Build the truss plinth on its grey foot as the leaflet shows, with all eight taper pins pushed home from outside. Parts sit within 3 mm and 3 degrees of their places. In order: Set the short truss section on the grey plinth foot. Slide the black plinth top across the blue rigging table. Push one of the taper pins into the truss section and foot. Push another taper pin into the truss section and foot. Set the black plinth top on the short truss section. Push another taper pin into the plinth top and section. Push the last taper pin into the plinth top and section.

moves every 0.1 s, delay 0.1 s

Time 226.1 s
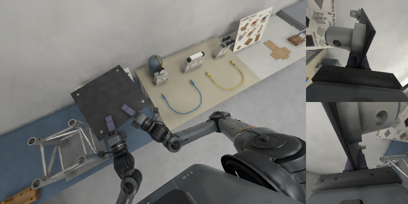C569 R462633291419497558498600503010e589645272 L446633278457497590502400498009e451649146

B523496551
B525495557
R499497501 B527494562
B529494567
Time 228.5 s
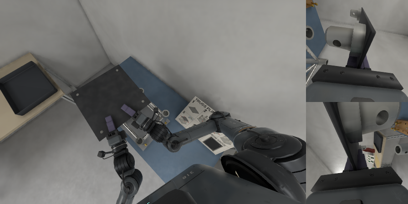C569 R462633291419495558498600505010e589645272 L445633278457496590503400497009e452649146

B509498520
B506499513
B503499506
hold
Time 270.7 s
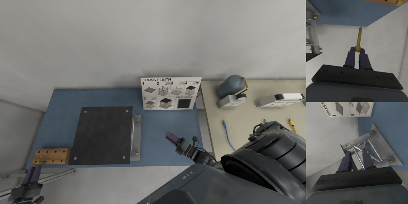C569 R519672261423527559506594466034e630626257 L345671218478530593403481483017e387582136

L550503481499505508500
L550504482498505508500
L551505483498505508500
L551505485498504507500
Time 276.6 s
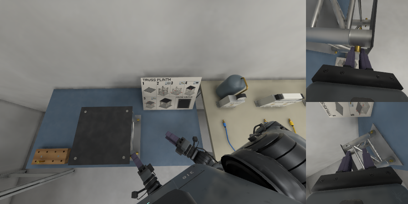C569 R520672260424527559507594466034e629626257 L472665234437520575500403526017e478631120

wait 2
L497500500500499500517
L498500500
L499500500
hold
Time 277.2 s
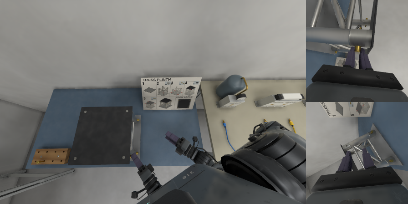C569 R520672261424527559507594466034e630626257 L472665234437520575500403526017e478631120

hold
L501500499
L509499496
L517498492
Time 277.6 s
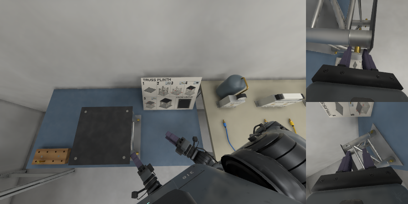C569 R519672261424527559506594466034e630626256 L472665234437520575500403526034e479631120

L518499490
L514501488501499500500
L502504485503498500500
L489507482505496499500
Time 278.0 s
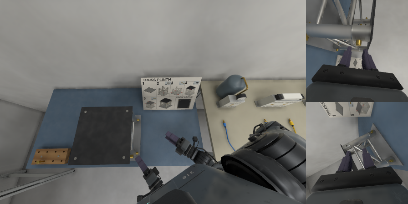C569 R519672261424527559507594466034e630626257 L479664229436520575500403525034e483629119

L475511478507494497500
L466514475509492496500
L458514474510491496500
L454514475510491496500
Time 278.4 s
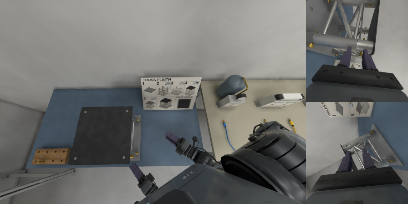C569 R519672260424527559507594466034e630626257 L470669220431514571494401514034e480626115

L452513478509491495500
L451511479509491495500
L450510481508492495500
L449510483507492495500e494495495
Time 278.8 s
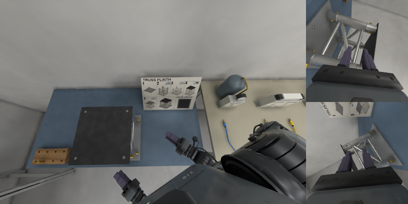C569 R519672261423527559507594466034e630626257 L448675210422509563486401498034e475624112

L448509484507492495500e496496496
L449508485506492495500
L448506487506492495500
L447505489506493494500
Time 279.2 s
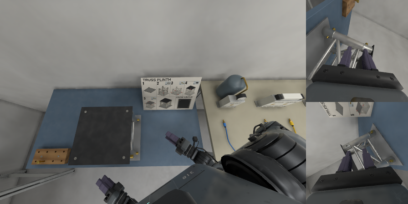C569 R520672261424527559507594466034e630626257 L425679202416509554480403485034e471623111

L447505490506493494500
L448504491506493494500
L448504493506493493500
L447503494505493493500
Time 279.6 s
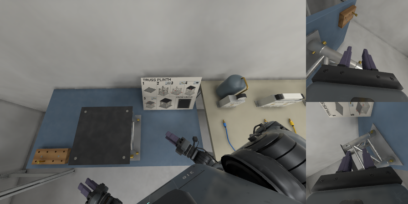C569 R519672260424527559507594466034e630626257 L401681198412512546474407473034e463624111

L446502496505493493500
L447502497506493493500e475504506
L447501499506493493500
L447501501506493492500
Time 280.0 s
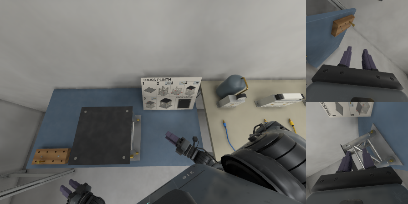C569 R519672260424527559507594466034e630626257 L377682196409517538468413462034e453626113

L448500503507493491500
L448500504507494491500
L448500506507494490500
L448500508507493489500
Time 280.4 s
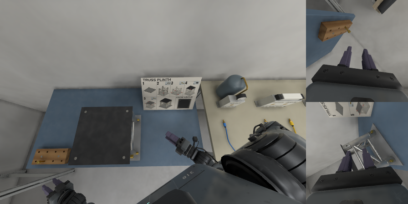C569 R520672261424527559507594466034e630626257 L353683197408525531462423449034e441627116

L449500511508493489500
L451500514509494488500e471502517
L455502516510494487500
L458503517511494486500
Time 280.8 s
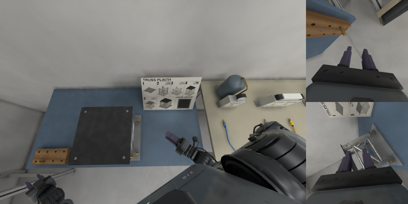C569 R520672261424527559507594466034e630626256 L330683202411537525456437436034e429629124

L465505518512495486500
L472506518512496487500
L478509518512496487500
L483511517512496487500
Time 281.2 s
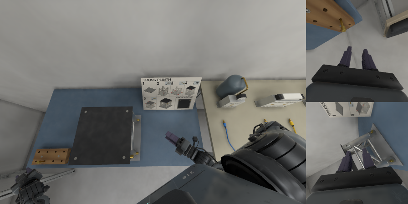C569 R519672261424527559506594466034e630626256 L313685210417550526451460422034e421633135

L487513516513497488500
L491515514514497488500
L495521512513498489500
L497526511511498491500
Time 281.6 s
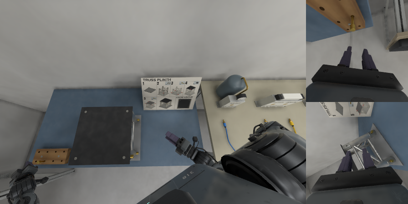C569 R519672261424527559506594466034e630626256 L307691217426559533451486414034e418638146

L499530507507499495500
L500529502
L501522499
L500513499
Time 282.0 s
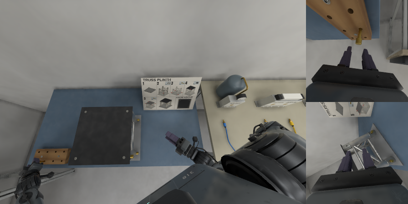C569 R519672261424527559507594466034e630626256 L306703220431561538452500413034e417640154

L500507500
L500503500
L500502500
hold
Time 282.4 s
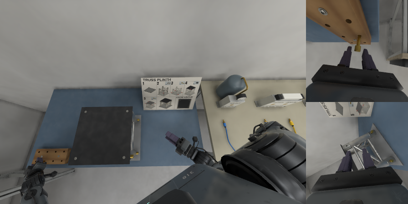C569 R519672261424527559506594466034e630626256 L306707220431561538451500413034e417641156

hold
hold
L500500499500500500476
hold
hold
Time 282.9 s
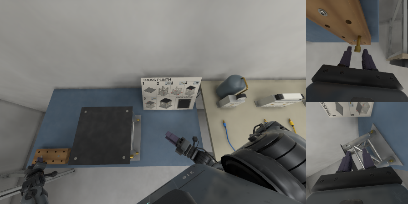C569 R519672261424527559507594466034e630626256 L306708220431561538451500413034e417641156

hold
hold
hold
L500495500
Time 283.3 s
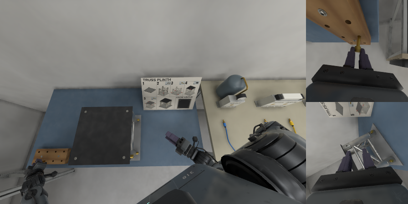C569 R519672261424527559507594466034e630626256 L306708220431561538451500413017e417641156

L500487500
L500477500500500500504
L500468501
L502465505500499499500e498495488
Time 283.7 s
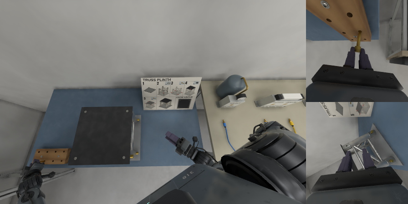C569 R519672261424527559507594466034e630626256 L306702220431561538452500413017e417640153

L505468512499498498500
L508470521499496497500
L512469530499495496500
L514469536498494495500
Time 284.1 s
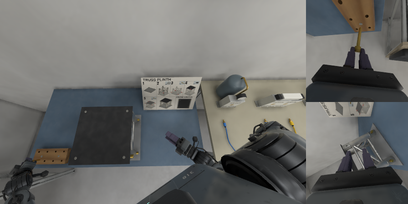C569 R519672260424527559507594466034e630626257 L309687225431564535455500411017e417639151

L514471538498494495500
L514472540498494495500
L513474541498493495500
L512476543498493494500
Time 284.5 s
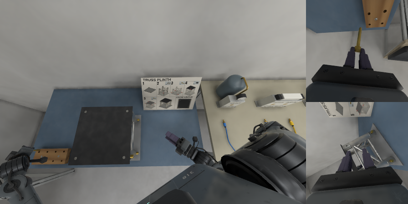C569 R519672260424527559506594466034e630626256 L315674242433570527463500407017e414640162

L512477545498494494500
L511479545498494495500
L510481545499494495500
L509483546499494495500
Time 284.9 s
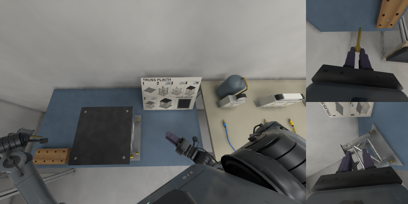C569 R519672261424527559506594466034e630626256 L320664261437576518473500404017e408638180

L508485545498495495500
L507487541498495496500
L506490535499496497500
L504493526499497498500
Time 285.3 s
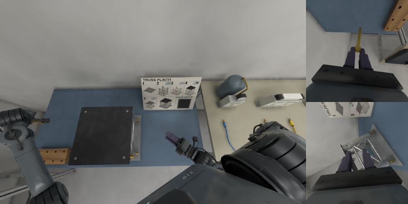C569 R519672261424527559506594466034e630626256 L324657281442581510482499402017e403630200

L503496518499498498500
L501497511
hold
hold
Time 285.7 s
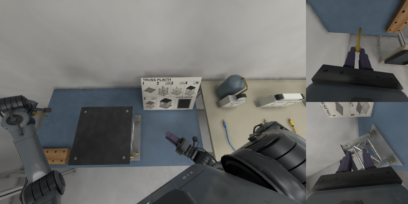C569 R519672261424527559506594466034e630626256 L325655290444582507485498401017e402624209

hold
B498498498
B491494492
B481488482
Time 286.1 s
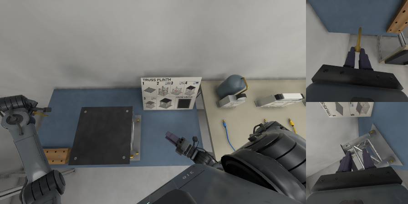C569 R519672261424527559506594466034e630626256 L325655290444582508485499401017e402624209

B471483473
B463478465
L502501499 B456474459
B451471454
